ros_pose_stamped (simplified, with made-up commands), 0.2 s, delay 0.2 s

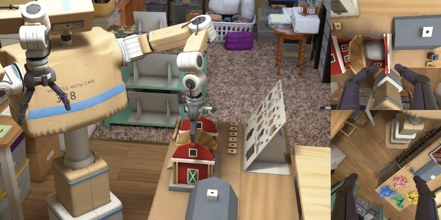R 336 -234 535, 0 0 -100, 0 100 0, 126, tips 0 -74 146, 0 74 147. L 356 326 266, -3 3 -100, 70 -71 -4, 39, tips 0 28 146, 0 -27 146. Base. Camera 1543 -671 1181, -72 52 -46, 59 80 -1
right_pose: {position: {x: 0.3357, y: -0.2335, z: 0.5353}, orientation: {x: 0.000, y: -1.000, z: 0.000, w: 0.000}}
right_gripper: {position: 0.1261}
right_thumb: {thumb_x: 0.0000, thumb_y: -0.0744, thumb_z: 0.1461}
right_index: {index_x: 0.0000, index_y: 0.0736, index_z: 0.1467}
left_pose: {position: {x: 0.3559, y: 0.3259, z: 0.2659}, orientation: {x: -0.924, y: -0.382, z: 0.009, w: 0.020}}
left_gripper: {position: 0.0391}
left_thumb: {thumb_x: 0.0000, thumb_y: 0.0283, thumb_z: 0.1460}
left_index: {index_x: 0.0000, index_y: -0.0274, index_z: 0.1463}
base: {forward: 0.0000, left: 0.0000, turn_left: 0.000}

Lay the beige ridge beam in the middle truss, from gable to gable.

right_pose: {position: {x: 0.3361, y: -0.2336, z: 0.5352}, orientation: {x: 0.000, y: -1.000, z: 0.000, w: 0.000}}
left_pose: {position: {x: 0.3563, y: 0.3258, z: 0.2657}, orientation: {x: -0.924, y: -0.382, z: 0.009, w: 0.020}}
left_gripper: {position: 0.0394}
left_thumb: {thumb_x: 0.0000, thumb_y: 0.0285, thumb_z: 0.1460}
left_index: {index_x: 0.0000, index_y: -0.0275, index_z: 0.1462}
base: {forward: 0.0044, left: -0.0036, turn_left: 0.092}
